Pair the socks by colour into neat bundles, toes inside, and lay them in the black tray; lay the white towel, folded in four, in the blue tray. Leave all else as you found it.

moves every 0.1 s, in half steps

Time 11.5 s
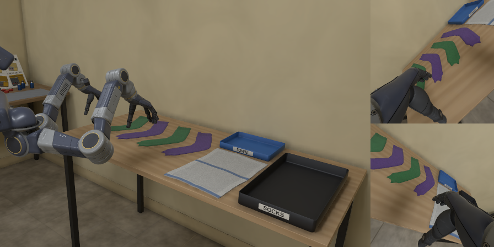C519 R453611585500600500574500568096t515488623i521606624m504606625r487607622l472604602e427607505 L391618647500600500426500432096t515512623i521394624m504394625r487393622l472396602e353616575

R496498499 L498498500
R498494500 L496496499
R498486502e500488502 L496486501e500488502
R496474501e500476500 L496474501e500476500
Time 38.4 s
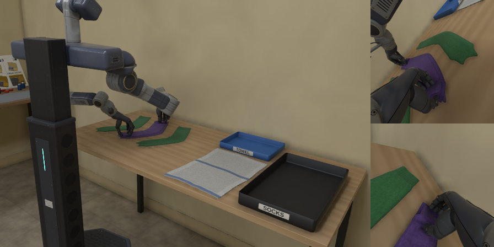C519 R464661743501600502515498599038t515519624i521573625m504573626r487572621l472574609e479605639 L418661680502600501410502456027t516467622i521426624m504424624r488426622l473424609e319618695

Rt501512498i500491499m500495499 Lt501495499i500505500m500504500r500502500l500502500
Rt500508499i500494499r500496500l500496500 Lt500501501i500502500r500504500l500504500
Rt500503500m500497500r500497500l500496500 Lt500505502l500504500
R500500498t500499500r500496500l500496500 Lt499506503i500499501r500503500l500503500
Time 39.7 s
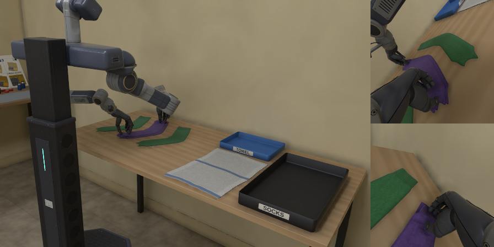C519 R464657743501600502516498599025t515525624i521565625m504565625r488560621l472562609e480604639 L418656680502600501410502456028t515471624i521427625m504429625r488433622l472431609e319618695

R509442494t500495500i500508500m500509500r500514500l501510500 L506442491t500509500m500498500r500493500l500493500e526486521
R521444484m500509500 L518446481
R541456467i500507500l500510500 L537458468500502500500
R562470451500502500500l500507500 L557470456500504500500
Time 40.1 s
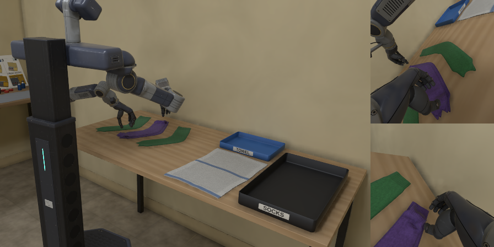C519 R471646738501600502516498599037t515520624i521573625m504573626r488574621l473572609e486600636 L423646676502600501410502457037t515479624i521427625m504427625r488426622l472425609e329616699

R577482440500504500500 L571482447e609500507
R584488435500504502500 L577488440500504500500e614494502
R584492433498504502500e533502435 L579490440e609492493
R582494434498504500500e526502438 L577492442500504500500e603490483
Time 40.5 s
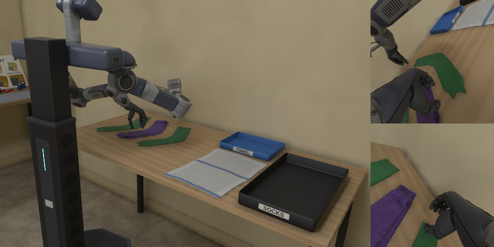C519 R489644724500600502519498598038t515520624i521573625m504574626r488574621l473576609e494602622 L441643664501600500409501459038t515480624i521427625m504427625r488426622l472424609e353616699

R570502444e517506446 L565504449e581492481
R553520457500502500500e508512459 L546520460500502498500e550500481
R534538474 L527536475e520508483
R512550488 L511550488500502498500
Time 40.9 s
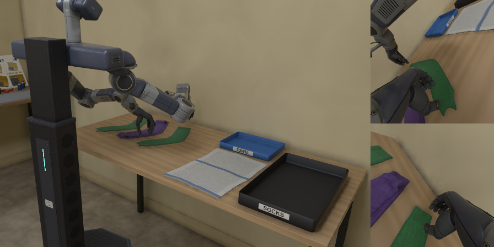C519 R500650716500600502520498598038t515520624i521573625m504574626r488574621l473576609e496604612 L450649656501600501408501461038t515480624i521427625m504427625r488426622l472424609e366615695

R500548498 L500548498
R496536499 L498536500
R498518500 L498520500
R498506498
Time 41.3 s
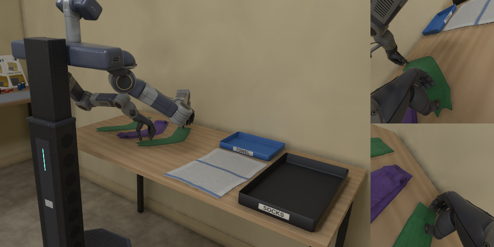C519 R500657716500600502520498598038t515520624i521573625m504574626r488574621l473576609e494608611 L450656656501600501408502461038t515480624i521427625m504427625r488426622l472424609e363618693

L498500500
hold
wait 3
R496498501
hold
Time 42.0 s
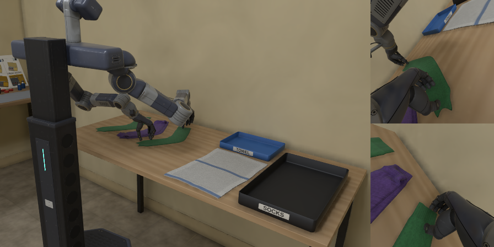C519 R500657716501600502520498598038t515520624i521573625m504574626r488574621l473576609e494608611 L450656656502600501408502461038t515480624i521427625m504427625r488426622l472424609e363618693

hold
R498496500
hold
R498498500 L496500497
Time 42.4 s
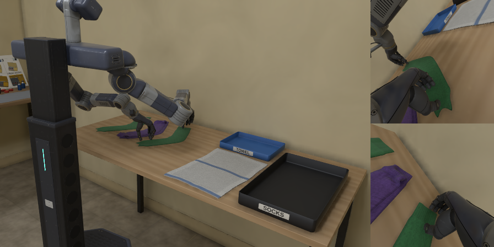C519 R500656716501600502520498598038t515520624i521573625m504574626r488574621l473576609e494608612 L450656656502600501408502461038t515480624i521427625m504427625r488426622l472424609e363618693

R496506497 L496508497500500498500
R494512497 L496516497501500496500
R494518497 L494524497
R496522497 L494526499503500496500
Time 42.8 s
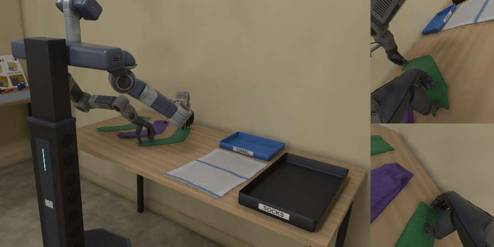C519 R500660716501600502520498598038t515520624i521573625m504574626r488574621l473576609e493609611 L450660656504600501408504461038t515480624i521427625m504427625r488426622l472424609e361620692

R496518499 L496520499
R496510499t500505500i500496500m500495500r500496500l500496500 L498512500t500495500i500504500m500505500r500505500l500504500
Ri500495500 L500510500i500505500l500505500
R499504496t500505500m500495500r500495500l500496500 Li500505500m500505500r500505500l500505500e504498503
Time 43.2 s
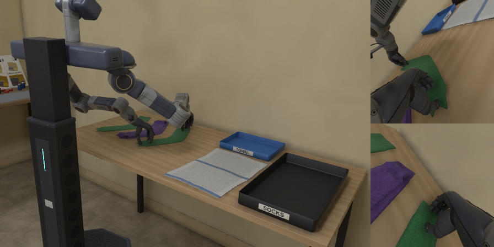C519 R499661716501600502520498598031t515523624i521569625m504569626r488571621l473572609e492610611 L450661656504600502408505461033t514479624i521431625m504431626r488430622l472428609e360621692

Rt500504500i500495500m500494500r500496500l500495500 L504510503t501500500i500505500m500506500r500506500l500505500
R499504496t500504500i500495500r500496500l500495500 Lt501500500i500505500m500506500l500505500
R499504494t500504500i500495500m500494500r500496500l500495500 L504510503i500505500m500506500r500506500l500505500
R500504492t500504500i500495500m500494500r500496500l500495500 L504510503t501499500i500505500m500506500r500506500l500505500
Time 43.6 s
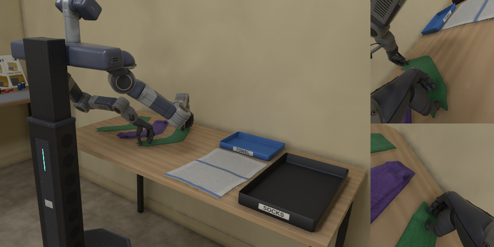C519 R499661715501600502520498598022t515526624i521564625m504563626r488566621l472567609e492610611 L451661656504600502408504461029t514481624i521437626m504437626r488437622l472434609e361620692

R497504493t500505500i500495500m500494500r500496500l500495500 L504510503i500505500m500506500r500506500l500506500
R497504493t500504500i500495500m500494500r500496500l500495500 L505510505i500506500m500506500r500506500l501506500
R499504494t500505500i500495500m500494500r500496500l500495500 L505510505i500506500m500506500r500506500l501506500
R499504494t500505500i500495500m500494500r500496500l500495500 L504510503i500506500m500506500r500506500l500506500
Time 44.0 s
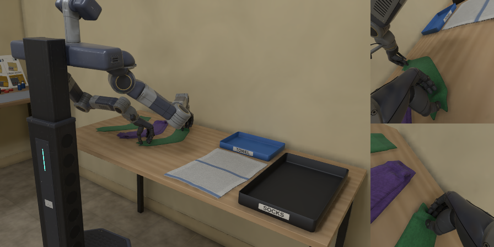C519 R499661714501600502520498598012t515530624i521559626m504557626r488561621l472561609e492611610 L452661656504600501408504461025t514483624i521443626m504443626r488443622l473440609e362620692

R497504493t500505500i500495500m500494500r500496500l500494500 L504510503i500506500m500506500r500506500l500505500
R497504493t500505500i500494500m500494500r500496500l500494500 L504510503i500506500m500506500r500506500l500505500
R497504493t500506500i500494500m500494500r500495500l500494500 L504510503i500506499m500506499r500506499l500506500
R497504493t500506499i500494499m500495499r500495500l500494500 Lt501493500i500502499m500501499l500506500
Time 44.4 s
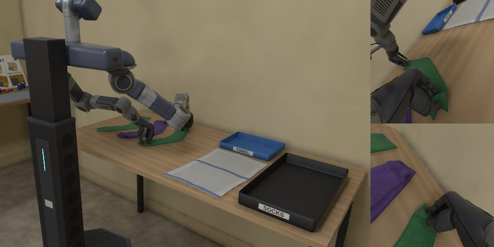C519 R499661713501600502520498598001t515535625i521552626m504549626r488555622l472553610e492611609 L453661657504600502408504461016t514482624i521450625m504451625r488452622l472448610e363620692

R497504493t500507499i500494498r500495500l500495500 L502510502t501486498i500505498m500502498
Rt500506499m500497499r500495500 Lt502479496i499507497m500503498r500501500
R499498496t500509497i500495498r500494500e505494497 L502502502t502477495i499508497m500505498
R497488495t501515495i499491497m501495498 L500490502500498500500i499507497m501505499
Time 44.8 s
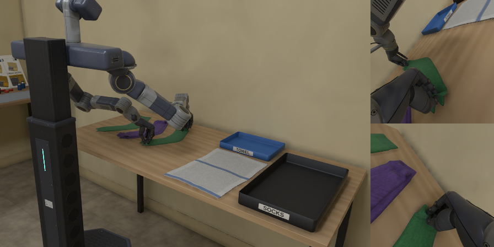C519 R499661713501600502520498598000t515536625i522551626m503549626r488549622l472549610e493611608 L453661657504600502408504461000t515468623i520454624m504454624r488453621l472451609e363620692

R496472497t502521492i499488495m501493496 L500472502t502487497i500507497
R494458497 L498458502500500502500i500508497m501504499
R493452497i498489496 L498452502t501487496e516478513
R492454498m501494497 L498452502t501487496e515476515
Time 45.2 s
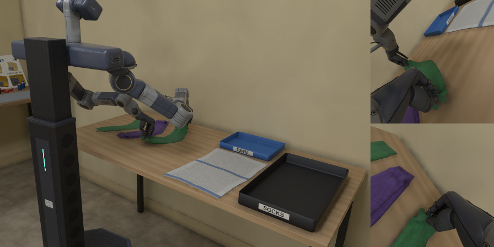C519 R498652712501600502520498598000t515537625i522550625m504548626r488547622l472549609e494609607 L453653658503600501408503461000t516467623i522454624m505455625r488453621l472451609e365617694

R494464499 L498464502500500502500t501486496i498508496
R496476499 L498476502
R496488499
Lt501486496
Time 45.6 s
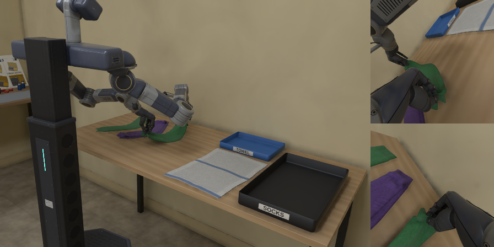C519 R498648712501600502520498598000t514537625i521550625m504548626r488547622l472549609e496607608 L453648658502600501408502461000t515466623i520453624m505454625r488453621l472451609e367614695

hold
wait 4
R498500498
hold
hold
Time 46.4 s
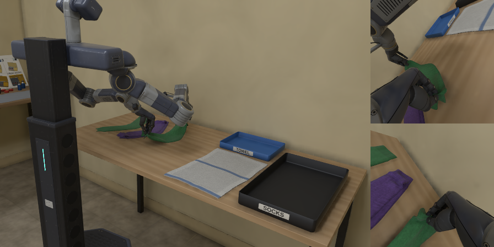C519 R498648712501600502520498598000t514537625i521550625m504548626r488547622l472549609e496607608 L453649658502600501408502461000t515466623i520453624m505454625r488453621l472451609e367614695

hold
hold
R493486503 L493486503
R489470506 L489468506
R482446511e511472518 L484446511
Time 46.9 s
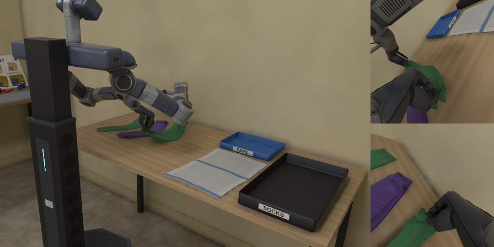C519 R496644713500600502520498598000t514537625i521550625m504548626r488547622l472549609e496606609 L452644659502600501408502461000t515466623i520453624m505454625r488453621l472451609e367614696

R477428514e513462525 L477430516
R468420520e512458535 L468422520
R460424527e506462544 L460424527
R446442536500502500500e498466553 L448440537498502500500
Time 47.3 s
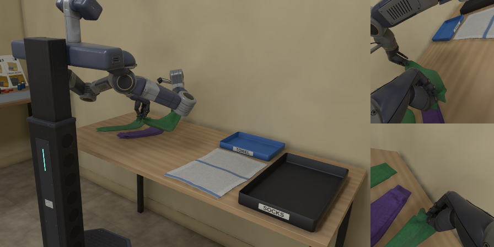C519 R489628718501600502520498598000t514537625i521550625m504548626r488547622l472549609e498597615 L445628665502600501408502461000t515466623i520453624m505454625r488453621l472451609e366608701

R434462544e488472561 L434462546
R425482553e479480567 L420484556500502500500
R417496559500502500500e467486573 L412496562
R413502561e461486576 L410502564500502502500
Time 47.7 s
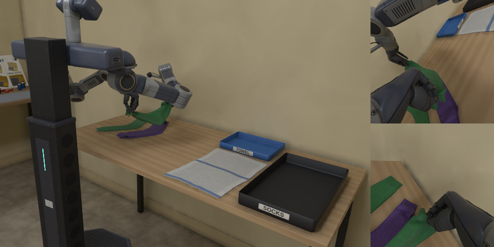C519 R473625730500600501522499598000t514537625i521550625m504548626r488547622l472549609e494593629 L428625677502600501407502462000t515466623i520453624m505454625r488453621l472451609e347610705

R413502561500502500500 L410504564500504502500
R415504559 L411506562e375516474
R420508556502502498500 L415508561e379512462
R429522549 L424522555500502500500e392516446
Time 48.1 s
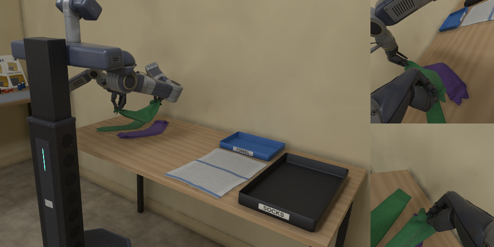C519 R455627743501600501523498597000t514537625i521550625m504548626r488547622l472549609e483590645 L409627691502600500407502464000t515466623i520453624m505454625r488453621l472451609e320613699

R438536545502502500500 L436538549
R448554539 L445554540
R455566532 L454564536
R460568529 L459568533
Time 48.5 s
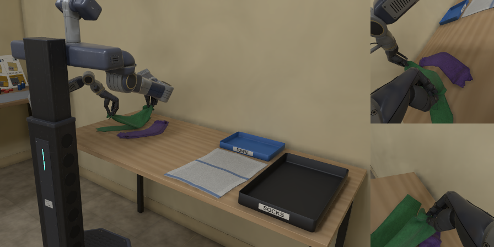C519 R444640752501600501524498597000t514537625i521550625m504548626r488547622l472549609e472592653 L398639700502600500406502465000t515466623i520453624m505454625r488453621l472451609e303619683

R462562529 L459564531e454506442
R461556531 L458558528e460496454
R464550530 L458552527
R471544525 L465548522
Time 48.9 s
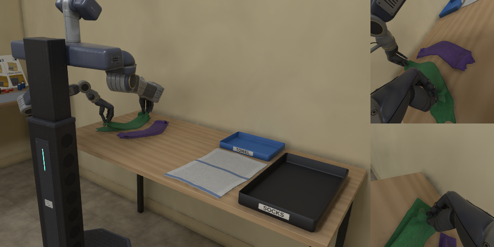C519 R435652759501600501524498597000t514537625i521550625m504548626r488547622l472549609e460595658 L389652707502600500407502465000t515466623i520453624m505454625r488453621l472451609e294620671

R478540518 L474544517
R488536510 L486538509
R495530503 L493530503
R500520500 L498520498
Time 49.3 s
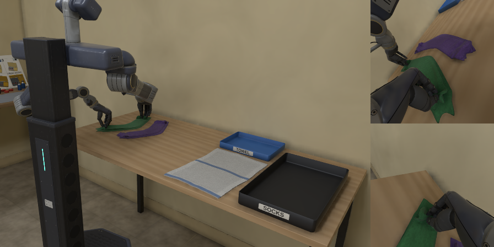C519 R433660761501600502524498597000t514537625i521550625m504548626r488547622l472549609e452596660 L386660709502600500406502465000t515466623i520453624m505454625r488453621l472451609e291620667

R500512498t503519493 L501514496
R502506498t502511496i499498499m500501499r499506501l499506501 L498506498t501493497i501501499m499496499r499493501l499494501
R502502500t501496499i500512501m500511500r499517502l498515501 L494502497t500505500i502486502m499482502r499484501l497484501
R501502504t501485500i500520501m500521501r499520500l499523501 L495502495t500513501i501478501m499472503r499473502l500477500
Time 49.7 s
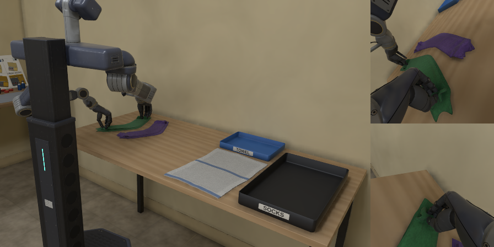C519 R433661762501600502524498597000t514537624i521552626m504551625r487553622l471555610e450596661 L385661708502600500407502464000t515465622i521450625m504450624r487447622l471445610e291620666

R503502505t501482500i500522499m500524501r500520499l501521499 L495500495t499516502i500479501m500477501r500482500l501478499
R501500504t500482500i500519498m500519499r501511499 L495500495i500479499m500481499r501492499l502488499
R504500503t500486500i500514498m500513498r501507500 L494502497i500485498m500487498r501496498l501495499
R504498503i500504500m500508498 L494500497t500501500i500488498m500491499
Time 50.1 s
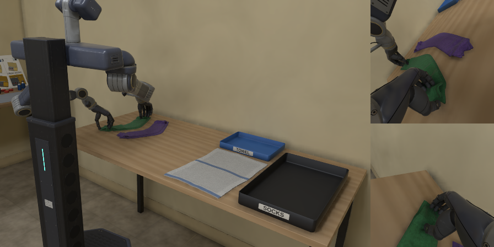C519 R434661764501600502524498597044t515518624i521577624m504577625r488573622l472576609e448596662 L384661708502600500407502465042t515481624i521423624m504423624r488428622l472425609e290619664

R502498502t500493500i500499501m500501500l501500500 L495500495i500493500r500497500
R502500502t500506500i500499501m500499501r500499500l501499500 L495500493i500498501m500499501
R502498502t501516499i500497500m500496501 L495498495i500504501m500501501
Rt500504500i500498500m500498500r500501500l500501500 Li500507501m500503501
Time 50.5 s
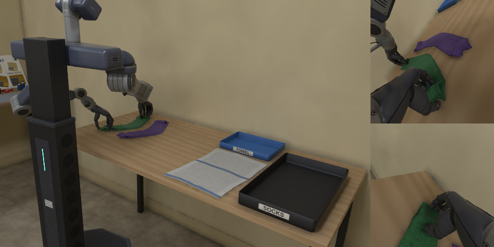C519 R434661765501600502524498597036t515524624i521575625m504576625r488573622l473575609e445595663 L383661707502600500407502465044t515480624i521421625m504421625r487426622l472425609e289619663

R500500498t500502500r500498500l500497500 Li500507501m500504501
Rt500505499i500494500m500497500r500496500l500496500 Li500506501m500504501
Rt501510498i500493499m500496499 Lm500503501
Rt501509499m500497500 Li500504500m500503500
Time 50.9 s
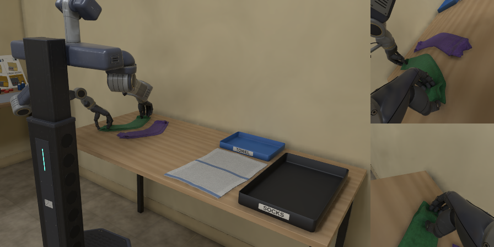C519 R434661765501600502524498597026t516529623i521568625m504573624r488569622l473572609e445594663 L383661707502600500407502465039t515480624i521427626m504425626r487426622l472425609e289619663

Rt500504500i500497500m500497500r500497500l500497500
Rt500499501i500500501l500497500
Rt499498501r500497500l500496500 Lm500501500
Rt499498501m500499500r500497500l500497500 Li500501499
R501494496t499497501m500499500l500497500 L500498498
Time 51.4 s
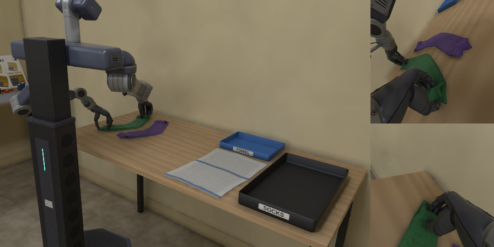C519 R434661765501600502524498597024t515530624i521568625m504570625r488565622l472567609e445594663 L383661707502600500407502464037t515480624i521428625m504427625r487426622l472425609e289619663

R501484496i500499500r500498500 L498488498i500500499
R502472498m500499500r500498500 L499472496i500499500
R500452498l500499500 L501452496m500499500
R500438492500502500500t500499500e531478500 L501440496t500506500i500492501m500493500r500494500l500494500
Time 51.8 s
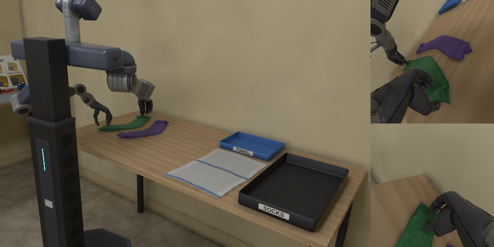C519 R434655765501600502524498597025t515528624i521567625m504569625r488563622l472566609e448593663 L382655707502600500407502464037t515480624i521428625m504427625r487426622l472425609e288617665

R497442473500504500500t500495500i500504500m500503500r500506500l500505500e549486491 L501444496t500507500i500492500m500492500r500493500l501494500
R493458450500508502500t500489500i500510500m500508500r500510500l500513500e561502479 L498456498500502500500l501494500
R488474426502512502500t500487500i500513500m500510500r500515500l500515500e568518466 L501474496498504500500l500497500
R485488408502516502500r500513500l500511500e565528460 L503486496496504497500i500499500
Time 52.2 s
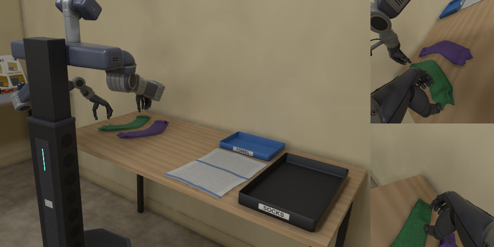C519 R432645753500600503531497595046t515517624i521577625m504578625r488575622l472579610e461593658 L382646707502600499406502466052t515487624i521420625m504420625r487419622l473418609e288615669

R481494397502518502500m500504500l500506499e557532456 L500492498496504497500
R481496390501518504500e545534458 L500494498496506499500
R479496388501518504500e537534458 L500494498498506500500
R479496388501518504500l500501500e528532461 L500494498498504498500
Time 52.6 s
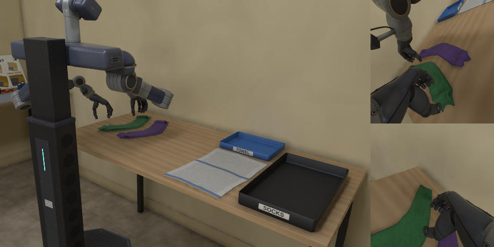C519 R427644730498600506544496590051t515514624i521580625m504580625r488581622l472582609e472600649 L382644707504600497405503470052t515487624i521420625m504419625r487419622l472417609e287614671

R481496388502520502500e519532463 L500494498496504497500
R481496388502520502500e513532466 L500494498496506497500
R479498388499518504500e506532469 L501494496496506499500
R479498390499518504500e501532472 L501494496496504499500
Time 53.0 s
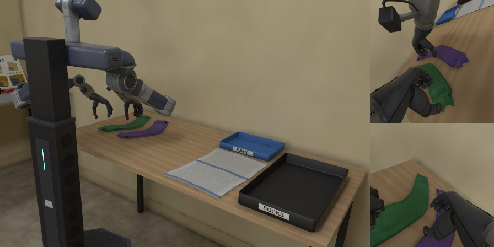C519 R423643707496600508556496583051t515513624i521580625m504580625r488581622l472583609e476607641 L382643707505600494404503473052t515487624i521420625m504419625r487419622l472417609e287613671

R479496390502520502500e495532475 L502494498496504497500
R481498390502520502500e490534478 L502496498498506498500
R483506401500516502500e488534477 L500504498498504500500
R485518418500514502500e486532477 L501514496498504500500
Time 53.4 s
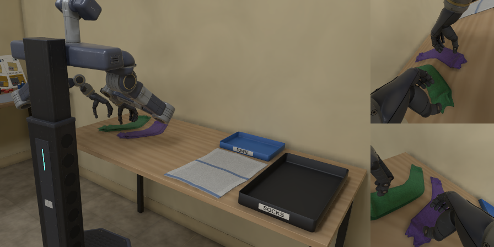C519 R419644685496599510567495574051t515513624i521580625m504580625r488581622l472583609e475615635 L383644707506599492403504477052t515487624i521420625m504419625r487419622l472417609e288613672

R488534445e492526476 L501532496
R494548470498504500500e498520477 L500546498
R498544487e501512482 L500542498
R501532494 L500530498
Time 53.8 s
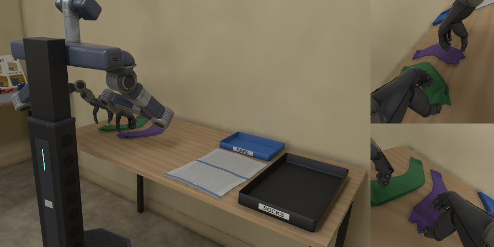C519 R418652679496599510569496572051t515513624i521580625m504580625r488581622l472583609e474619630 L383652706506599491403504477052t515487624i521420625m504419625r487419622l472417609e288615669

R500516498 L500514498500500500500
hold
hold
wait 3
R503498496 L503500496
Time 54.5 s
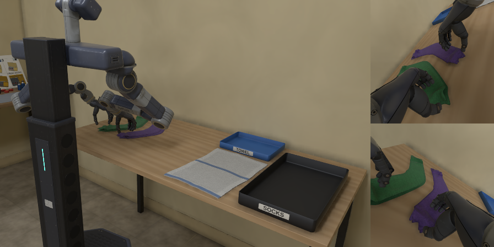C519 R418654679496599510569496572051t515513624i521580625m504580625r488581622l472583609e474619629 L383653707506599491403504477052t515487624i521420625m504419625r487419622l472417609e288616668

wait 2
R500500498
hold
R500502498 L500500498
R502512502 L500510498
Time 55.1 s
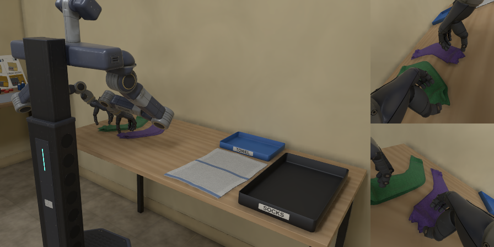C519 R418654679496599510569496572051t515513624i521580625m504580625r488581622l472583609e474619629 L383654706506599491403504477052t515487624i521420625m504419625r487419622l472417609e289616668

R500522508 L500524498
R500530510 L501532496
R500532508 L500532498
R502526502 L500524498
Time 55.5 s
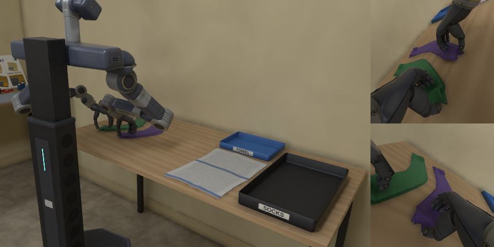C519 R419660682496599510569496572051t515513624i521580625m504580625r488581622l472583609e474621628 L383660706506599491403504477052t515487624i521420625m504419625r487419622l472417609e289618666

R500516498 L500516498
R500508498
Rm500501501
Rt500505500i500495500m500496500r500495500l500494500 Lt500495500i500505500m500504501r500505500l500505500
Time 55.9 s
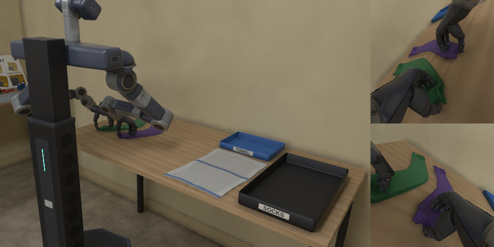C519 R419661682495599510569496572051t515514624i521580625m504580625r488581622l472583609e474621627 L383661706507599491403505477052t515487624i521420625m504420625r487419622l472417609e290619665

R502508498
R502508498i500495500m500496500r500495500l500494500 L500506498m500504500r500505500l500505500
Ri500495500m500496501r500494500l500494500 Lt500496500i500504500m500505500r500505500l500505500
Ri500495500m500496501r500494500l500494500 Lt500496500i500504500r500505500l500505500
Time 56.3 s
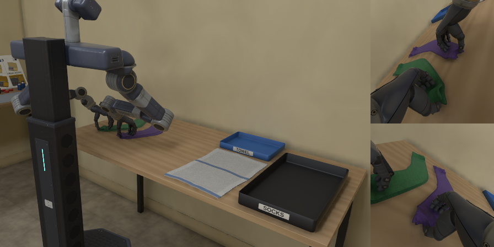C519 R419661682495599510569496572045t515515624i521575625m504576625r488575622l472576609e474621627 L384661706507599491403505477044t514483624i521424625m504423625r487424622l472423609e290619666

Rt500500501i500495500m500496501r500494500l500494500 Li500504500m500504501r500505500l500505500
Rt500499500i500495500m500496500r500494500l500495500 Lt501495500i500504500m500504501r500505500l500505500
R500508498i500495500m500496500r500494500l500495500 Lt501495500i500504500m500504501r500506500l500505500
Ri500495500m500495500r500494500l500495500 Lt500495500i500504500m500504500r500506500l500505500
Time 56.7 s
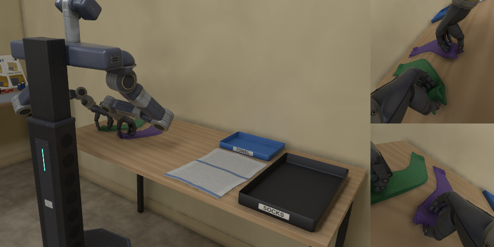C519 R419661682495599510569496572040t515515624i521569625m504571625r488568622l472568609e474621627 L384661706507599492403505477035t515479624i521429625m504428625r487430622l472430609e290619666

Ri500495500r500494499l501495500 Lt500495500i500504500m500504500r500506500l500505500
Ri500495500m500496501r500494499l501495500 Lt500495500i500505500m500504501r500506500l500505500
Ri500494500m500496501r500494500l500495500 Lt500495500r500506500l500505500
Ri500494500m500496501r500495500l500496500 Lt500495500i500505500m500503501r500506499l501505500
